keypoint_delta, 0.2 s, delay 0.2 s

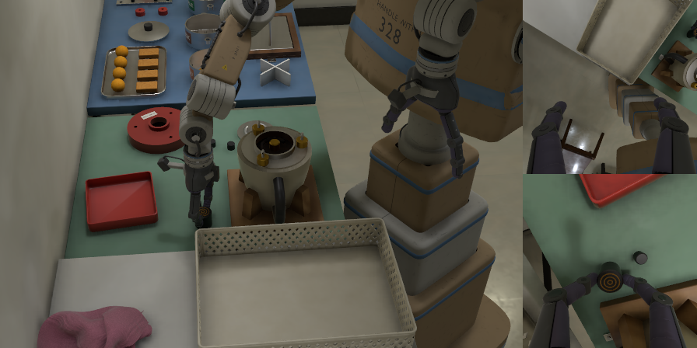R -127 1070 1123, 0 100 0, 25 0 97, 32, tips 0 -24 146, 0 25 146. L 256 722 911, 0 100 0, -63 0 78, 126, tips 0 75 146, 0 -74 147. Base. Camera 1103, 0 65 76, 100 0 0

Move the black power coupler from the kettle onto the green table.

R501479500495499489503499512t500493500i500507500 L500500500500500500500500500 B500500500
